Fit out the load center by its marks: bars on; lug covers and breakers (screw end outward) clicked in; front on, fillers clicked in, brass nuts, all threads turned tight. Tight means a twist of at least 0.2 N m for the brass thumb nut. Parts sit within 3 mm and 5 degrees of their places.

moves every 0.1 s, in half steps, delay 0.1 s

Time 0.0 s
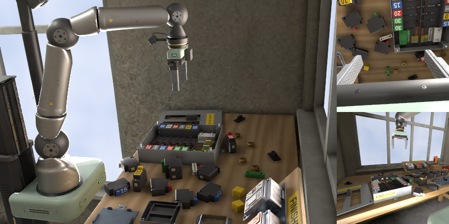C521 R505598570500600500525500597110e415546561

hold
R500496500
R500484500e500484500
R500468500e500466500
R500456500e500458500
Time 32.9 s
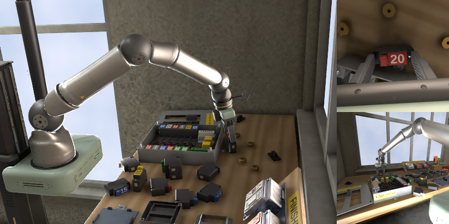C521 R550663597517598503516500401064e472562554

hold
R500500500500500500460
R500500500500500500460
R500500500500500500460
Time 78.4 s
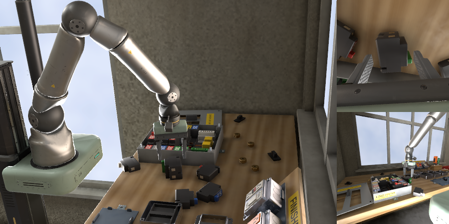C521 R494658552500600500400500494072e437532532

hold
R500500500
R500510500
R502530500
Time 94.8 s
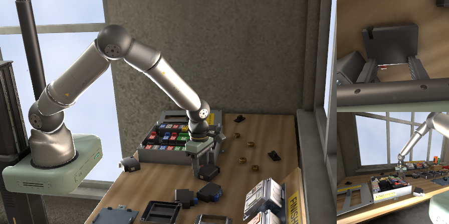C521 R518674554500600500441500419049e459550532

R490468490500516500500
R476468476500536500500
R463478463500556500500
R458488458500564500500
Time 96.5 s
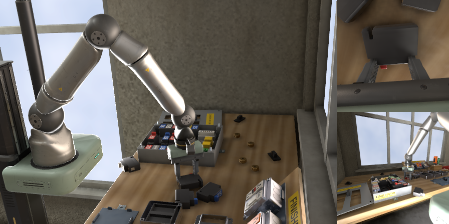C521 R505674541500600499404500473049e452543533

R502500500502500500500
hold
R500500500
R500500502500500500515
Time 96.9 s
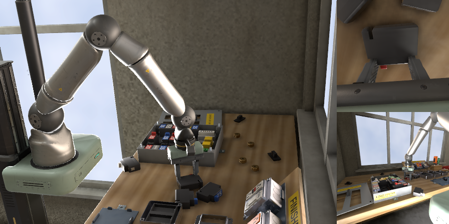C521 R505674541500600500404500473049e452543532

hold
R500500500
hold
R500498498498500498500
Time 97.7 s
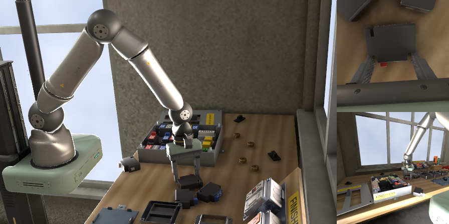C521 R505672541504599484404500473064e452540541

R502490498450500486500
R500492498450500486500
R502496500454500486500
R502500498461500488500
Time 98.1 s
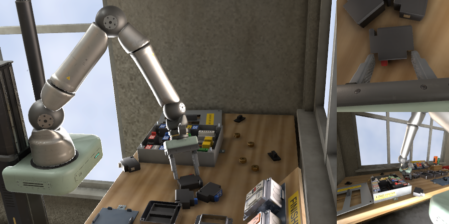C521 R506670540513586450404500473064e453541569

R500500498476500493500
R500500500
hold
hold
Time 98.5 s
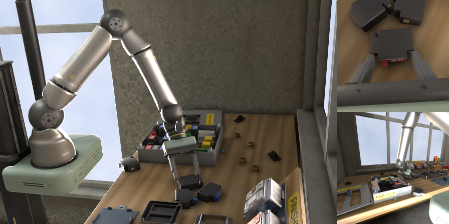C521 R506670540517577438404500473064e454545582

R500510500
R500516498498498500460
R500512500498498500460
R498504502500500500460
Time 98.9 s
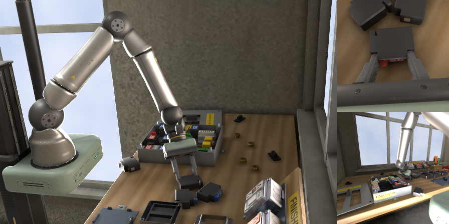C521 R506672540518576438404500473049e455546583

R498504500500500500490
R498504500502500500490
R500504500502500502490
hold
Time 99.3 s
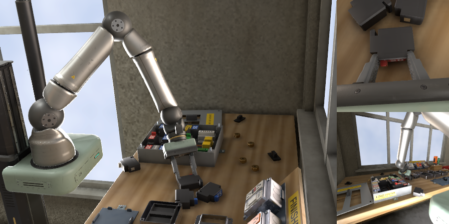C521 R506672540518576438404500472049e455547584

hold
R500504500500500500500
hold
hold
R499474506503504497500
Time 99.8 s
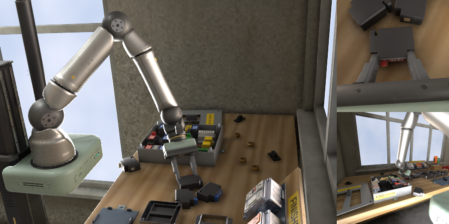C521 R506672540518576438404500473049e455547583

R498440517506508489500
R492416541514522470500
R489410570522536452500
R486414587532546442500
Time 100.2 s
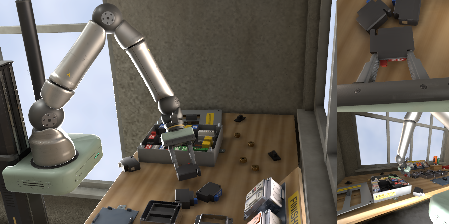C521 R505663543520577440403508478049e445538581

R484422596539552436500
R483434600544556437500
R483444602546556439500
R485454601551554442500
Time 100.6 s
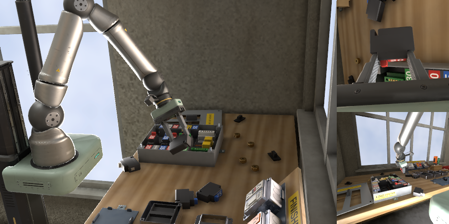C521 R501643566538579452421554527049e424526580

R485460601555554443500
R485468598558554446500
R486476595559550450500e465496516
R486488593558546455500
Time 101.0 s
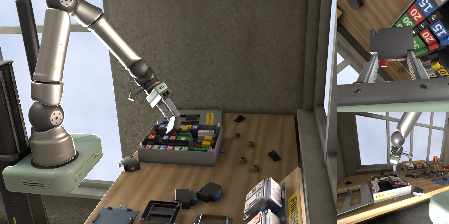C521 R498635585553576464462560571049e412522580

R485500591560544458500
R487520583557540463500
R489546572552536468500
R491556553540524477500
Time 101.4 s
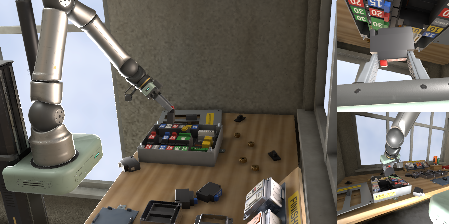C521 R495634608569569477512521597049e408524588

R495552526522512489500
R497534507
hold
hold
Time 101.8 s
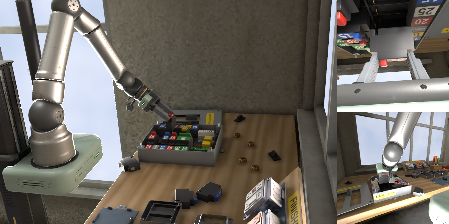C521 R494645615574565481524500597049e410530601

hold
R502504500
R502520500500502498500
R500536498
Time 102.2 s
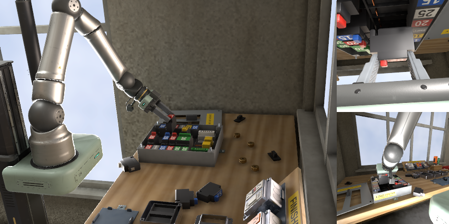C521 R494645615574565481524500597049e411530601

R500542500
R500540498502500500500
R500536500
R498530500e506522527
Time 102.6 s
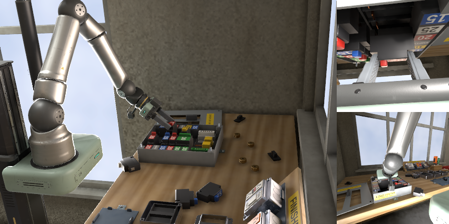C521 R494654615574564481526500597049e414535609

R502526500
R508526498
R508522498
hold
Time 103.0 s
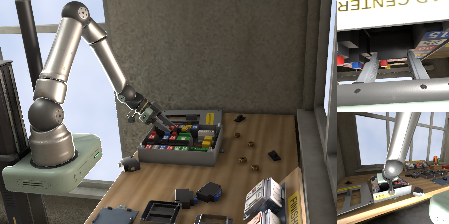C521 R494658615575564480525500597049e415539613

R504512499
R502504500
R500498500
R498494500
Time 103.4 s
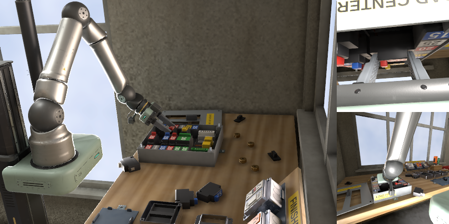C521 R494658615575563481525500597049e415539613

R498492500
hold
hold
R498492500500500500510
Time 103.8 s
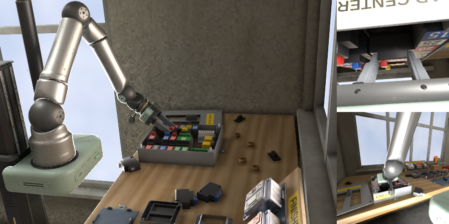C521 R494658615574564481525500597049e415538612

R498492500500500500508
hold
hold
R500488500
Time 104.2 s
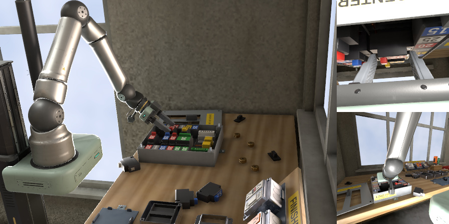C521 R494657615574564481525500597057e414538611

R502460498
R507438484506502507500
R514428462513502524500
R517440447517502533507
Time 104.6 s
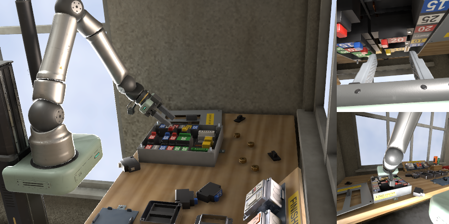C521 R494647613571568482526498597057e412532603

R516466450517502533500
R515486456517502529500
R516490453515502530500
R518494449515502530500
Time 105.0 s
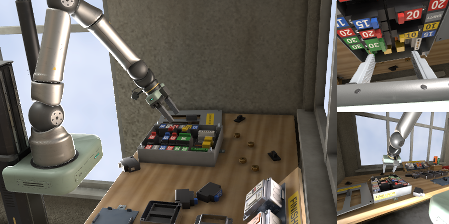C521 R498640602552585491529492595064e413523581

R517500447515504530500e529500453
R517504445515504532500e531504463
R519506438518504535500e543508464
R526510421522506542500e565518459
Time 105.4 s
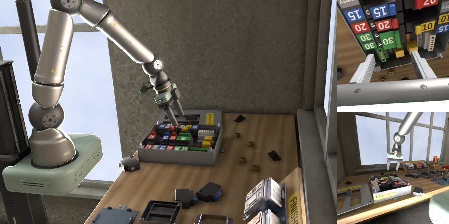C521 R502640590531595500535488593064e419522570

R531516407524506546500
R533522399522508546500
R535524396520508545500
R534528394517510539500
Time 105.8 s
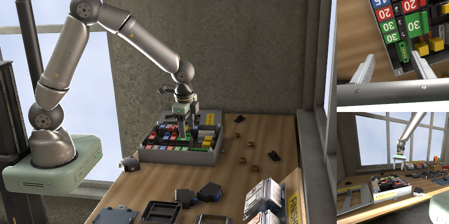C521 R509643569497599516544487589064e437528560

R534530392512510536500
R534532394509510533500
R535536396508510527500
R534538394505510523500
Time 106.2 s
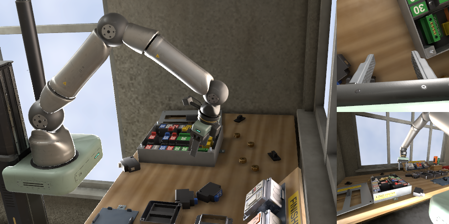C521 R517650545473592527554491584064e457544548

R535540396502510520500
R535544398500510516500
R530542405498510511500
R525538425497508505500
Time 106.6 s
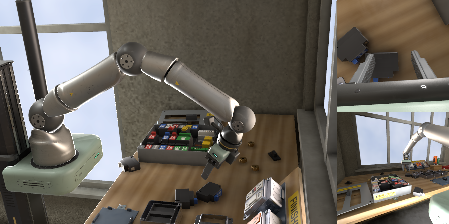C521 R525659522462587531561499579064e471564535

R518528451498504502500
R509514477
hold
hold
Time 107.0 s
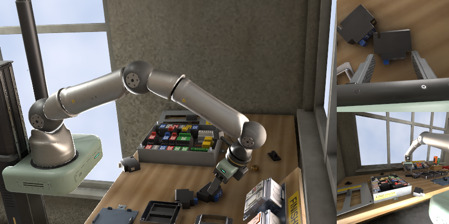C521 R528664513461586532563500577064e475577528

hold
R498522502500502500500
R498542502
R500542500
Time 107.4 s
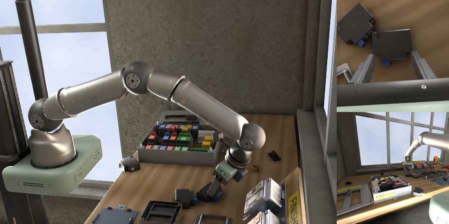C521 R528667513461587532564500577064e475577528

R500528500
R500516500
hold
hold
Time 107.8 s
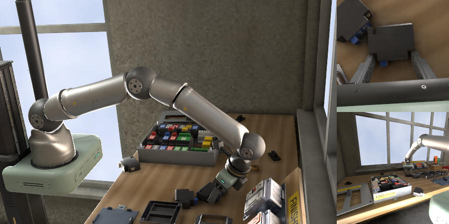C521 R528673513461587532564500577064e477581528

R500500500500500498460
R500500500500500498460
R500498500500500500460
R500498500500500500490
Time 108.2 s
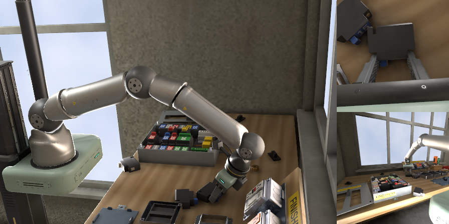C521 R528673513462587532564500577049e476581528

R500500500500500500490
R500500500500500500490
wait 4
R498462502
R497424505501498496500
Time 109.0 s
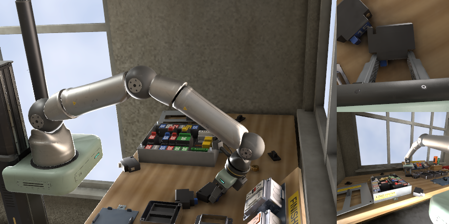C521 R528672513462587532564500577049e476581528

R490394510507494484500
R483386516514492472500
R475394526521486455500
R469414537524480440500
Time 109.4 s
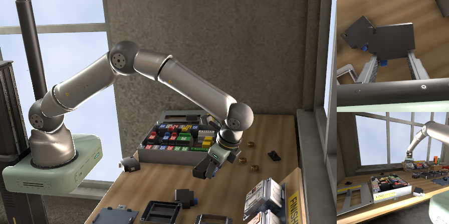C521 R525649516476590537559484579049e467562529

R470438541522476434500
R474460542520474432500
R481480543518472431500
R483492545511472428500
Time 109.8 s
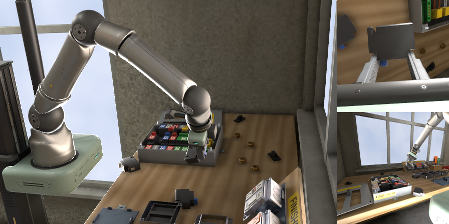C521 R519637526514586550524448582049e444539527

R489504545505472429500e445478475
R493512544501470430500e464496465
R502526547495470429500e470518431
R509538549489468429500e468552382
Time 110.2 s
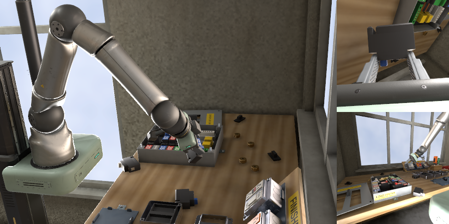C521 R517639536544568558476446581049e431533521

R521546551481468431500e475590350
R533552548476468436500e493620354
R538554545474470446500
R538552535477478460500
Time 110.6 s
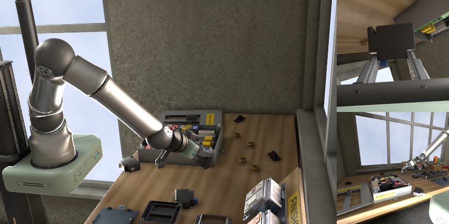C521 R522650547559552562437481576049e427551493

R531542522482486475500
R516522509492492490500
hold
hold
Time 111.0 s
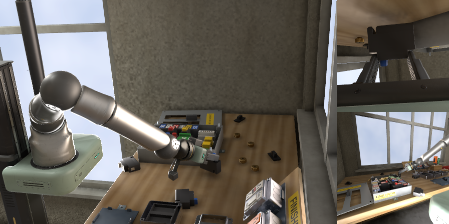C521 R527657551561549562428500570049e431569481

hold
hold
R500512500
R502522500
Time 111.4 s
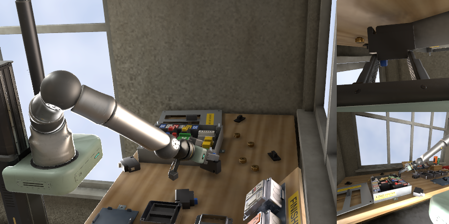C521 R527657551561549562429500570049e431569481

R502522498
R500518500500500498500
Re492528483
hold
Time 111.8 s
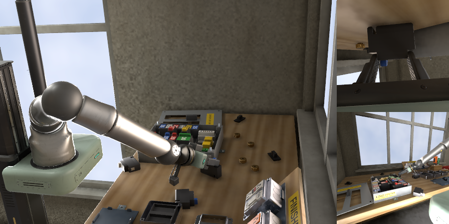C521 R527661551561549562429500570049e431575478

R500502500
hold
R500502500500500500515
hold
hold
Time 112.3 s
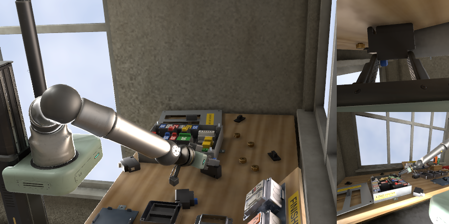C521 R527662551561549562429500570058e430577477

hold
R500500500497500503500
R500496500485500516500e528424555
R498490502473500528500
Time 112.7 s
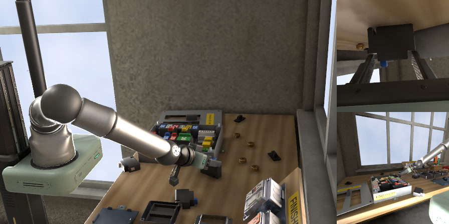C521 R527662551561549562429500570064e431575478

R501490504466500532500e559354659
R500494500466500532500e551386669
R499498496466500534500e545416668
R500498500466500534500
